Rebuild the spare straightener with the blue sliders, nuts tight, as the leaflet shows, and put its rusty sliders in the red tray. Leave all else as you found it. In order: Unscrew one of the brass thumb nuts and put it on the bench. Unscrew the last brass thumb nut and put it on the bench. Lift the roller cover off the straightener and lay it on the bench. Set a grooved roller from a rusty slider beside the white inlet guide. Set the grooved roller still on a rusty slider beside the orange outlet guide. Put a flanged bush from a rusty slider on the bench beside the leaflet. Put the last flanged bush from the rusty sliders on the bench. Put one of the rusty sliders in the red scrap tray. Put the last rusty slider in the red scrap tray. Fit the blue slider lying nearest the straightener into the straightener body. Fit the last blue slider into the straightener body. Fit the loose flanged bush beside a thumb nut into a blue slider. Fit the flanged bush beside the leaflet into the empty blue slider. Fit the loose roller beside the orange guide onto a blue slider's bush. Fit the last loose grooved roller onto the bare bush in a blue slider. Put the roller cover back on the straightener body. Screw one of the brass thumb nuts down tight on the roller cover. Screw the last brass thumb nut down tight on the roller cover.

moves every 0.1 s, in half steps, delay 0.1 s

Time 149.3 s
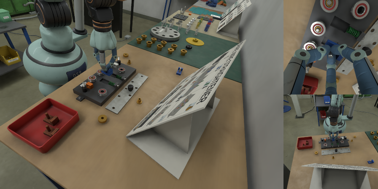C543 R472585375501600501588500452002t500491647i507504646m492506647e424468424

R498528496
R500518500
R500512502
hold
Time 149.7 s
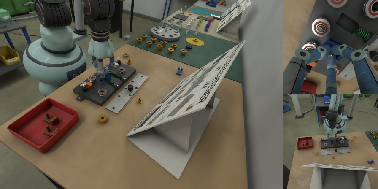C543 R471591373500600500589500455002t500491647i507505646m492506647e427470421

hold
hold
R498502498
R496504498500502498500
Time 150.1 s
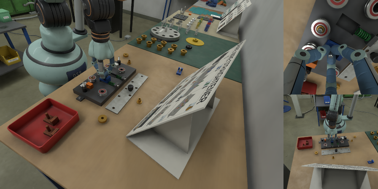C543 R471592373500600500589500455002t500491647i507505646m492506647e428470420

R498504498i486494492m516489489
R500504500500502500500
R502508500
R502508498
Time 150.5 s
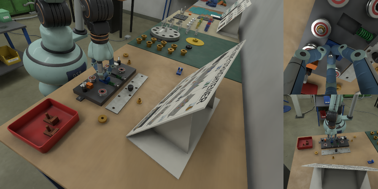C543 R471593373500600500589500454002t500491647i507505646m492506647e428470420

R502504498
R500502500
hold
hold
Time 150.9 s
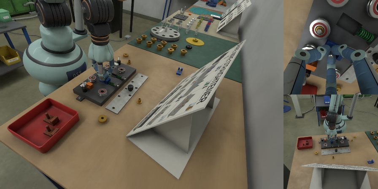C543 R471595373500600500589500454002t500491647i507505646m492506647e429470419

R500506500
R500510500
R500508500
Ri487493492m517489488
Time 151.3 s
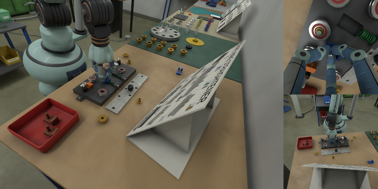C543 R471596373500600500589500454002t500491647i507505646m492506647e430471418

hold
hold
Rt500507496i493497496m508494495
Rt500501500i499500500m500500501
Rt500498500i502501500m498501500
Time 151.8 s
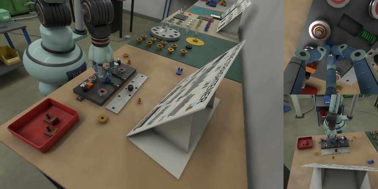C543 R471596373500600500589500454003t500491647i508505646m492506647e430471418

Rt500496500i503502500m496502500
Rt500491499i507504499m493504499
Rt500491500i508504500m493503500
Rt500495500i505503500
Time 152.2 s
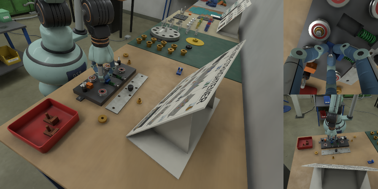C543 R471596373500600500589500454014t500484646i512508646m488509647e430471418

Ri502501501m498500500
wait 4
R500498500
hold
R500496500
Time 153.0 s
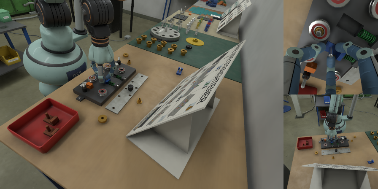C543 R471596373500600500589500454021t500481647i516510647m484510647e430471418

R500490500
R500478500
R500466500
R506462502500494500500
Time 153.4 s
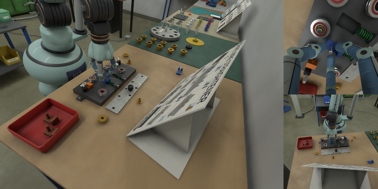C543 R471592373500600500589500454021t500481647i516510647m484510647e428470420

R516466505500486500500
R533476512500476500500
R551484517500468500500
R565492524500464500500
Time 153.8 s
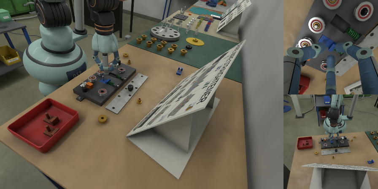C543 R476586375501600500594499466021t500481647i516510647m484510647e426469423

R574496527500464500500
R576500527502462500500
R578500527502462500500
R578500529500464498500
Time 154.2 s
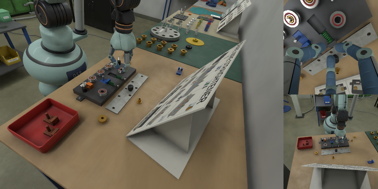C543 R492585381500600500600500494021t500481647i516510647m484510647e432471421

R578500529500464498500
R578500529500462498500
R578500527500464498500
R578500527500464498500
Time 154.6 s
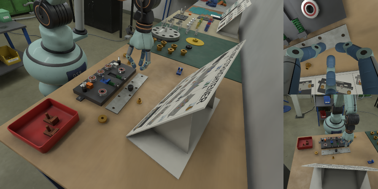C543 R510585387500600500597500522021t500481647i516510647m484510647e441475419

R576500527500464498500
R576500529500464500500
R578500529500462500500
R580500529502462498500
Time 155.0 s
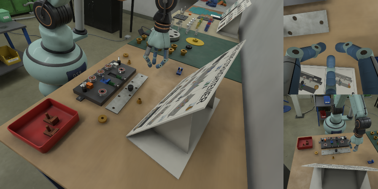C543 R527585394499600500588501548021t500481647i516510647m484510647e452481419

R578498529502464498500
R576500527500464498500
R578500529500462498500
R576502527500464498500
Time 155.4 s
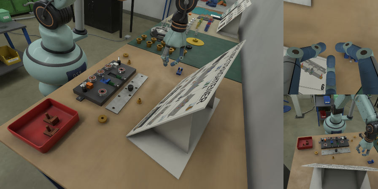C543 R544585400500600500570500571021t500481647i516510647m484510647e464489419

R573504525500464498500
R563508522500462498500
R549514517500462500500
R531518510500468500500
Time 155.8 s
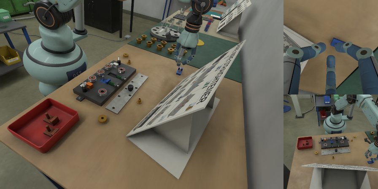C543 R559586405500600500547500588021t500481647i516510647m484510647e475500421

R516518507500474498500
R506510502500482498500
hold
hold
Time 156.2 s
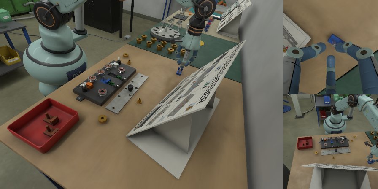C543 R562589407500600500531500595021t500481647i516510647m484510647e479505421

hold
R500508504500506500500
R499514510500510500500
R499516512500512500500
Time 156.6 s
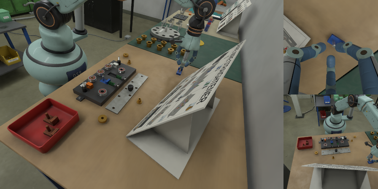C543 R562590407500600500534500594021t500481647i516510647m484510647e479506421

R501516510500512500500
R502528506
R500538502
R500532500
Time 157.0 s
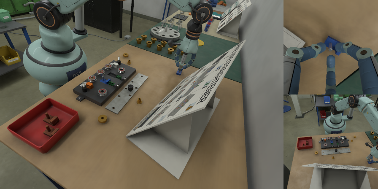C543 R562595409500600500540500592021t500481647i516510647m484510647e480507422

R500516500
R498506500
R500502500
hold
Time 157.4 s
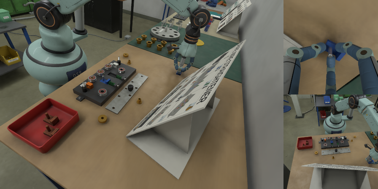C543 R562599409500600500540500592021t500481647i516510647m484510647e480508422

hold
Rt500505500i496497500m504497500
hold
Rt500505500i495497500m504497500
Rt500505500i495497500m505497500
Rt500505500i495497500m505497500
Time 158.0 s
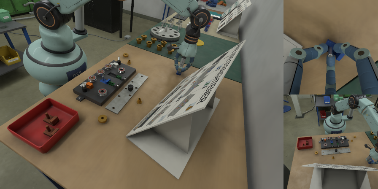C543 R562599409500600500540500592012t500486647i512507647m488507647e481508422

Rt500505500i495497500m505497500
Rt500500499i495497500m505497500
Rt500505497i494496496m506497496
Rt500510495i488493492m512493492
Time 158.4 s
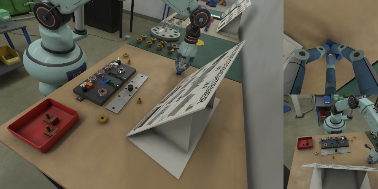C543 R562599409500600500540500592005t500488647i508505648m491505648e481508422

Rt500514493i484491488m516491488
hold
hold
R500488500m514491490
R498474500498502500500
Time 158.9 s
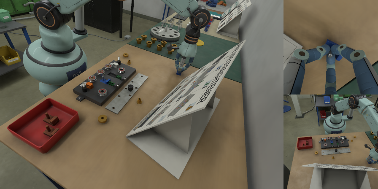C543 R562599409500600500540500592002t500490646i507504647m492505646e481508422

R498464500498510500500
R494454500500520500500
R484446495500528500500
R468444492500534500500
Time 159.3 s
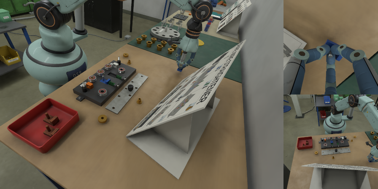C543 R562591409500600499547500588002t500490646i507504647m492505646e479505422

R449456487500538500500
R431470482500538500500
R421486479500538500500
R419496479500538500500
